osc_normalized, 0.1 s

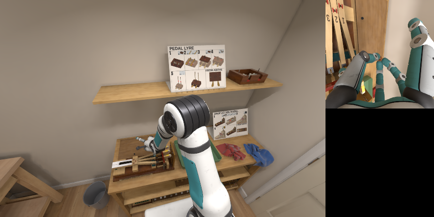R 586 164 1099, 67 21 -71, 57 -76 31, 8, tips 0 -12 146, 93 -30 143, 8 10 147, -7 9 147, -99 -33 140. Base. Camera 27 169 1838, 79 -17 -59, -21 -98 0

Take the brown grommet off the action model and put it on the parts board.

[0.068, 0.057, -0.024, -0.061, -0.021, 0.072, 1.00, 0.000, 0.000, 0.000, 0.000, 0.000, 0.000, 0.000, 0.000, 0.000, 0.000, 0.000, 0.000, 0.000, 0.000, 0.000, 0.000, 0.000, 0.000]
